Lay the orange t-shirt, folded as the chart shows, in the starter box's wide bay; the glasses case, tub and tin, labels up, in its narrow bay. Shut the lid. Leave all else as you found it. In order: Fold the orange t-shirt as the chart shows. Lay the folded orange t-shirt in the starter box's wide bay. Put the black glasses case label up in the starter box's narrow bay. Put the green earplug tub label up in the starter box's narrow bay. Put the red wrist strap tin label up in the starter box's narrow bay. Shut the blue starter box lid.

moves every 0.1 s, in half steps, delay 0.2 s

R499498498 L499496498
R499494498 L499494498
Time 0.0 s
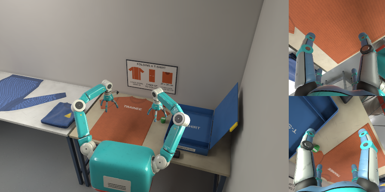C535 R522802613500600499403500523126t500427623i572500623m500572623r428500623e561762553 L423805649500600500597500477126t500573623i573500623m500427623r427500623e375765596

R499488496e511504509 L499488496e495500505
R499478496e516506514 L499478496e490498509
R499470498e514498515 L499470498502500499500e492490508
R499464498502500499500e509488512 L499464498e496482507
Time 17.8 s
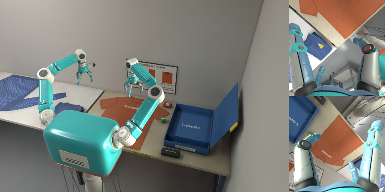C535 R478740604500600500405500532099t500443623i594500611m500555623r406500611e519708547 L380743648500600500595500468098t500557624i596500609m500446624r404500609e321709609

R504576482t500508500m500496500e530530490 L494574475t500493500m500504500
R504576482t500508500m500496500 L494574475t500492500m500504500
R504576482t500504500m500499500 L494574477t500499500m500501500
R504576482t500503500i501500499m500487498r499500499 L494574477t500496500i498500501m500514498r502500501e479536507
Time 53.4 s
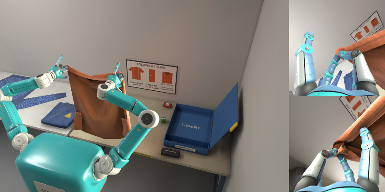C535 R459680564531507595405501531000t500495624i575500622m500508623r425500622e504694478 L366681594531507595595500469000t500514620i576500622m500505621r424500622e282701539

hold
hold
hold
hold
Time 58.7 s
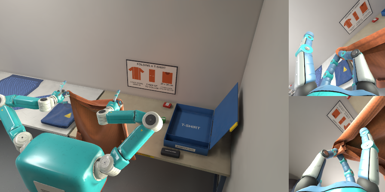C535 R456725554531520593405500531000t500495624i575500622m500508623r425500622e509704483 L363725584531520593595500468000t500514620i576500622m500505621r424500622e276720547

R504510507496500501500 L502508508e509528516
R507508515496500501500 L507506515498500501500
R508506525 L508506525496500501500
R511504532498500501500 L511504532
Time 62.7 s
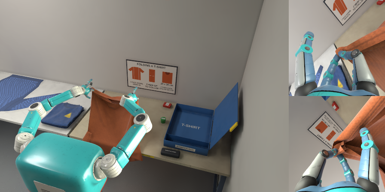C535 R479766624528545585405500531000t500495624i575500622m500508623r425500622e495734513 L386766655528545585595500469000t500514620i576500622m500505621r424500622e313753568

hold
hold
hold
hold
hold
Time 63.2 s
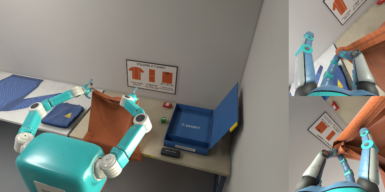C535 R479766624528545585405500531000t500495624i575500622m500508623r425500622e495734513 L386766655528545585595500469000t500514620i576500622m500505621r424500622e313753568

L499494496
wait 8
R499496496 L499498496
R498496494 L498498494 B502500500
R498496492 L498496492 B503500500
R498498492 L498496492 B504500500
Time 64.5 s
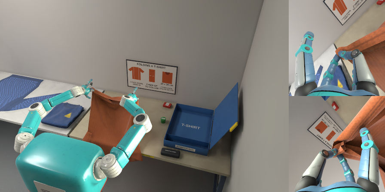C535 R479766624528545585405500531000t500495624i575500622m500508623r425500622e496734513 L386766655528545585595500469000t500514620i576500622m500505621r424500622e312753569

R496496489 L496496489 B505500500
R496496487 L494496487 B505500500
R495496485 L493498485 B506500500
R494496483 L494498483 B507500500
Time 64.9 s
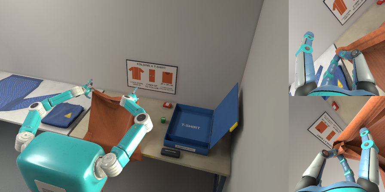C535 R479766624528545585405500531000t500495624i575500622m500508623r425500622e497733514 L386766655528545585595500469000t500514620i576500622m500505621r424500622e311753570

R494498483 L494498483 B508500500
R494498481 L494496481 B509500500
R493496479 L493496479 B510500500
R493496477 L493496477 B511500500
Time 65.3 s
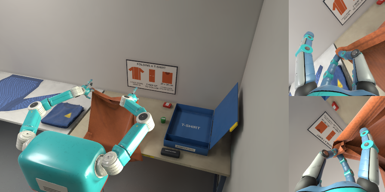C535 R479766624528545585405500531000t500495624i575500622m500508623r425500622e500733515 L386766655528545585595500469000t500514620i576500622m500505621r424500622e310753572

R493496477 L493498477498500501500 B512500500
R493498477e508488491 L492498475 B512500500
R492498475 L491498473 B513500500
R491496471 L491496471 B514500500
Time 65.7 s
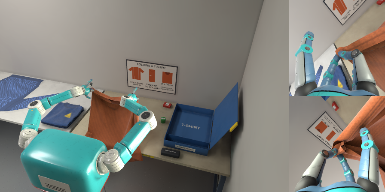C535 R479766624528545585405500531000t500495624i575500622m500508623r425500622e504732518 L386766655528545585595500469000t500514620i576500622m500505621r424500622e308753576

R491496471 L489498474 B514500500
R491496471 L491498471 B514500500
R490496470 L490496470 B515500500
R489496468 L489496468 B515500500
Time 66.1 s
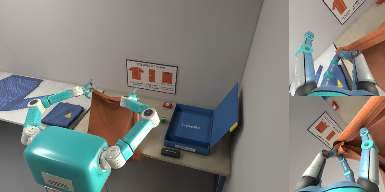C535 R479766624528545585405500531000t500495624i575500622m500508623r425500622e508730521 L386766655528546585595500469000t500514620i576500622m500505621r424500622e306754581

R490498470 L490498470 B516500500
R489498468 L489496468 B516500500
R489498468 L489496468 B516500500
R489496466 L489498466 B517500500
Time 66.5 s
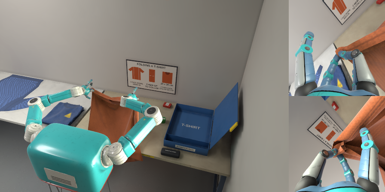C535 R479766624528545585405500531000t500495624i575500622m500508623r425500622e513729526 L386766655528545585595500469000t500514620i576500622m500505621r424500622e304754587

R489496466 L487498466 B517500500
R489498468 L489498468 B517500500
R489496466 L489496466 B517500500
R489496466 L489496466 B517500500
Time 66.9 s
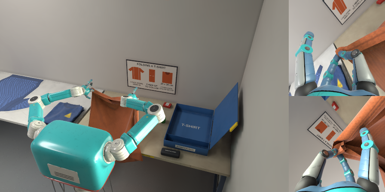C535 R479766624528545585405500531000t500495624i575500622m500508623r425500622e518728531 L386766655528545585595500469000t500514620i576500622m500505621r424500622e302754593

R489496466 L489496466 B517500500
R488498468e504490492 L489498468 B517500500
R488498468 L489498468 B517500500
R489496468 L488498468 B516500500
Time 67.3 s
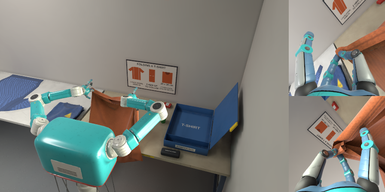C535 R479766624528545585405500531000t500495624i575500622m500508623r425500622e522727536 L386766655528545585595500469000t500514620i576500622m500505621r424500622e301753599

R489496468 L489496468 B516500500
R489496468 L489496466e487492494 B516500500
R490498470 L490498470e487490494 B516500500
R490498470 L491498471 B515500500
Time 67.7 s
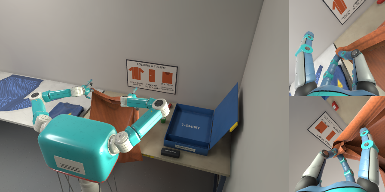C535 R479766624528545585405500531000t500495624i575500622m500508623r425500622e525726542 L386766655528545585595500468000t500514620i576500622m500505621r424500622e300752604

R491496471 L491496471 B514500500
R491496471 L488496470 B514500500
R491496471 L489498472 B514500500
R492498475 L492498475 B513500500
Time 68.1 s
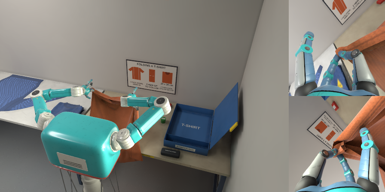C535 R479766624528545585405500531000t500495624i575500622m500508623r425500622e527725547 L386766655528545585595500468000t500514620i576500622m500505621r424500622e299751609

R493498477 L493498477 B512500500
R492496475 L492496475 B512500500
R493496477 L493496477 B511500500
R494498481e499492498 L494498481 B510500500
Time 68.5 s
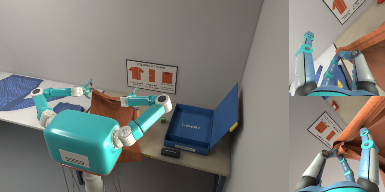C535 R479766625528545585405500531000t500495624i575500622m500508623r425500622e530725551 L386766655528545585595500468000t500514620i576500622m500505621r424500622e300751613

R494498481 L494498481 B509500500
R494496481 L494496481 B508500500
R494496483 L494496483 B508500499
R495498485 L496496487 B507500499
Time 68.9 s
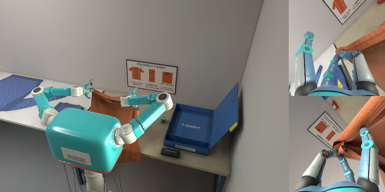C535 R480766625528545585405500531000t500495624i575500622m500508623r425500622e530724554 L386766656528545585595500469000t500514620i576500622m500505621r424500622e300751615

R496498489 L496498489 B506500499
R496496489 L496498489 B505500499
R497496490 L497496490 B504500499
R498498492 L498496492
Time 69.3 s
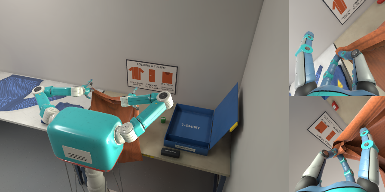C535 R480766625528545585405500531000t500495624i575500622m500508623r425500622e531723557 L386766656528545585595500468000t500514620i576500622m500505621r424500622e300750618

B502500499
hold
L499498498
hold
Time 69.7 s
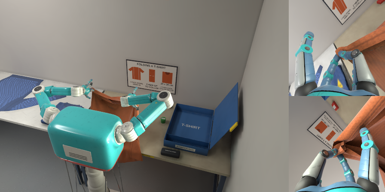C535 R480766625528545585405500531000t500495624i575500622m500508623r425500622e532723558 L386766656528545585595500468000t500514620i576500622m500505621r424500622e300750619

R499496496
hold
hold
hold
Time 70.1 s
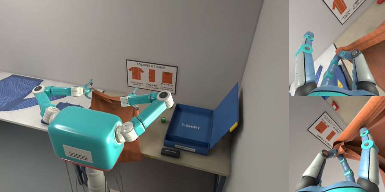C535 R480766625528545585405500531000t500495624i575500622m500508623r425500622e532723558 L386766656528545585595500468000t500514620i576500622m500505621r424500622e300750619

hold
hold
R501500502 L501498502
R503502510 L503502510
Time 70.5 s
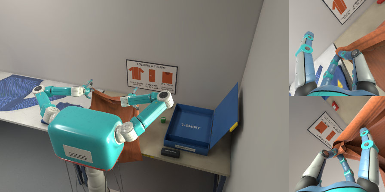C535 R480766625528545585405500532000t500495624i575500622m500508623r425500622e532723558 L386766656528545585595500468000t500514620i576500622m500505621r424500622e300750619

R506506517498500501500 L506506517498500501500
R507510523 L507510523
R512512530498500501500 L512514530498500501500
R512516536496500501500 L512516536498500501500
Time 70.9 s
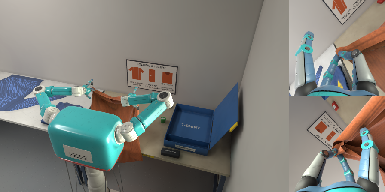C535 R481767628528546584405500532000t500495624i575500622m500508623r425500622e532725559 L387767659528546584595500468000t500514620i576500622m500505621r424500622e301752620

R513518540 L513518540496500501500
R513518540498500501500 L513520540
R514518537496500501500 L514518537498500501500
R514518537 L514518537498500501500
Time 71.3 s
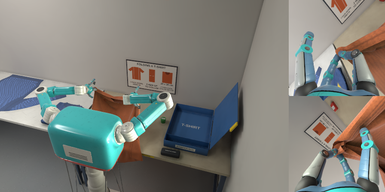C535 R483772636528548583405501532000t500495624i575500622m500508623r425500622e532728561 L390772667528548583595500469000t500514620i576500622m500505621r424500622e304755622

R512520538498498501500 L512518538496500501500
R512522538498498501500e493510511 L512520538
R512520538497500503500 L514520537498500501500
R512518536 L512520536498500501500
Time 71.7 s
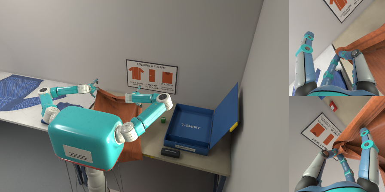C535 R487777645527550582405501531000t500495624i575500622m500508623r425500622e531732563 L393777676527551582595500469000t500514620i576500622m500505621r424500622e308758623

R514520535498500501500 L512520536498500501500
R512522536496500501500 L512522536496500501500
R512522536496500501500 L512522536
R512522536 L512522536498500501500
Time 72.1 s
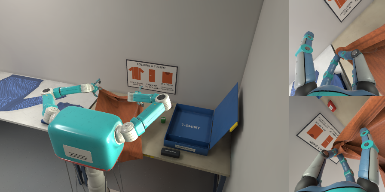C535 R489782654527552581405500531000t500495624i575500622m500508623r425500622e529735566 L396782685527553581595500469000t500514620i576500622m500505621r424500622e313760625

R514522535498500501500 L512522536496500501500
R511524534496500501500 L513522534496500501500
R511524534496500501500 L513524534496500501500
R511524534496500501500 L511524534496500501500
